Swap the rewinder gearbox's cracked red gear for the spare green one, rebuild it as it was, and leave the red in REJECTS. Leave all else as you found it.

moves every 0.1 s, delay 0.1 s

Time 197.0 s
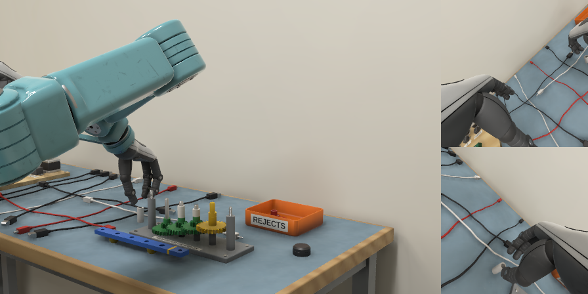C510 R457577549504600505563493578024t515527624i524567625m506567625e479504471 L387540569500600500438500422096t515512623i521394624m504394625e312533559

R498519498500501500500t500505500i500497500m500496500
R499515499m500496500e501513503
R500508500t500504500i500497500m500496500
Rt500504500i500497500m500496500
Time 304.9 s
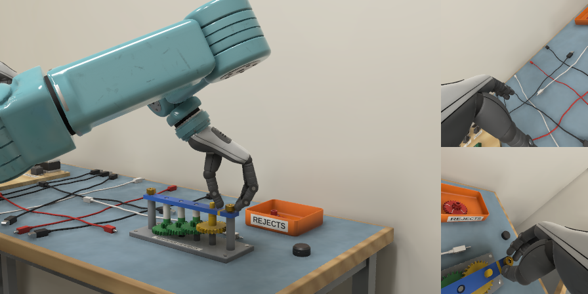C510 R503567499500600500600500491018t515530624i524563626m506563626e500497436 L387541569500600500438500422096t515512623i521394624m504394625e311533559

R500502500500485500500t500505500i500493499m500494499
Rt500505500i500498499m500499499
Rt500505498i499496498m500497498
R499500500500501500500t501514494i498492497m500492496
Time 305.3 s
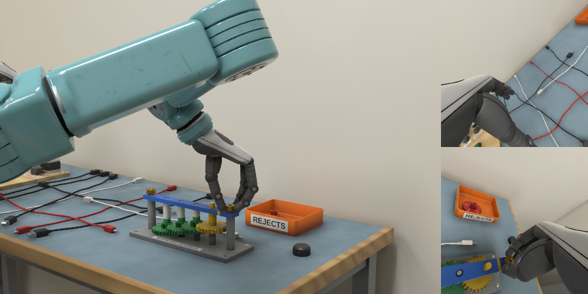C510 R503568499500600500600500510012t515533625i524560626m506560626e502497431 L387541569500600500438500422096t515512623i521394624m504394625e311533559

Rt502522490i498487495m499487494
Rt503523490i498486495m499487494
hold
Rt504522491
hold
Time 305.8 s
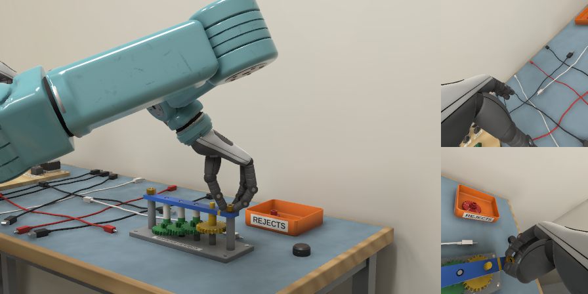C510 R503568499500600500600500509007t514536623i525558625m506558625e502497431 L387541569500600500438500422096t515512623i521394624m504394625e311533559

hold
hold
R499499501
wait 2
R500499501500514501500
R500499501500527501500
R500499501500532500500t506522491m500487494e490498527
R500499500500533500500
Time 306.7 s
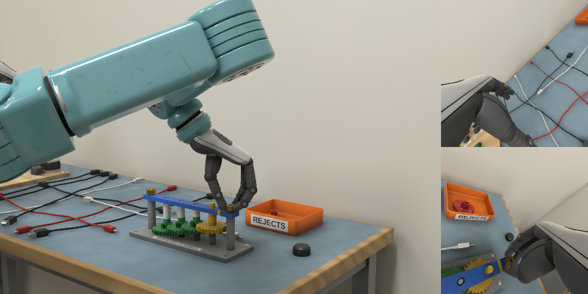C510 R503568499499600500600501491007t513536623i525557625m506559625e501498435 L387541569500600500438500422096t515512623i521394624m504394625e311533559

R500499500500533500500
R500500500500533500500
R500500500499532500500
R500500500499530500500t507522491
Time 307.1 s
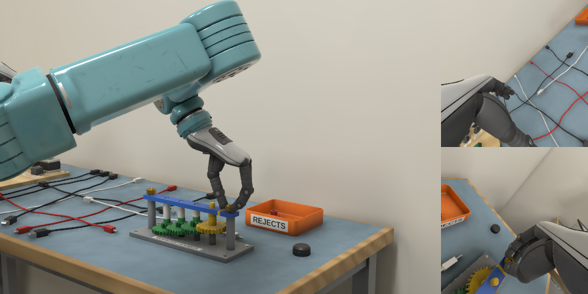C510 R503568499499600501584501446007t514536623i525557624m507559625e497499445 L387541569500600500438500422096t515512623i521394624m504394625e311533558

R500500500500519500500
R499500499500508500500t510522491m498485492e497498505
R499500499
Rt512522491
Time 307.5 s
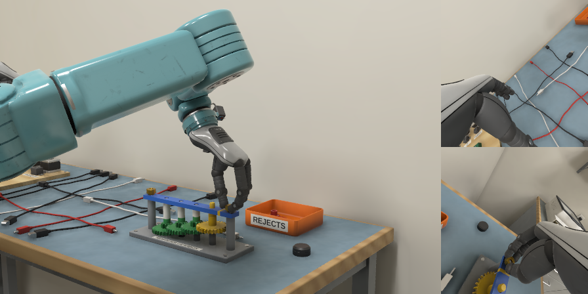C510 R503568499500600500566500425006t511536623i525556624m507560626e495501450 L387541569500600500438500422096t515512623i521394624m504394625e311533559

R500500500
Rt506521492i496491497m501488495
L500501500
hold
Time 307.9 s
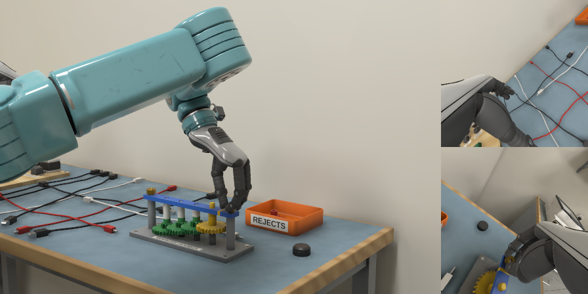C510 R502568499500600500566500424005t512537623i525557625m505558625e495500450 L387541569500600500438500422096t515512623i521394624m504394625e312533559

hold
Rt505515495i498491497m500492497
R501499501501499500500t501505498i500497499m500499499
Rt499500500i501500500m499502501
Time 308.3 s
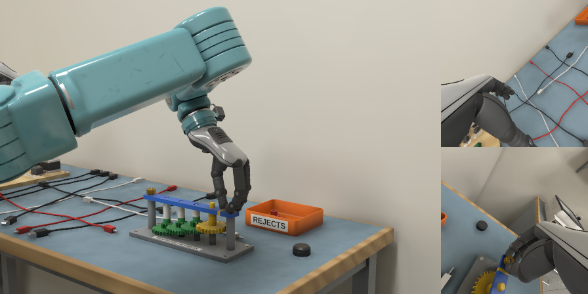C510 R502568499500600500565500424006t511537623i524560626m506557625e495500450 L387541569500600500438500422096t515512623i521394624m504394625e312533559

R501499501500498500500t500499500i500501500m500503500
Rt500499500i500501500m500503500
R501498501t500501500i500499500m500501500
R501492501500498500500t500498499i500503499m500503499
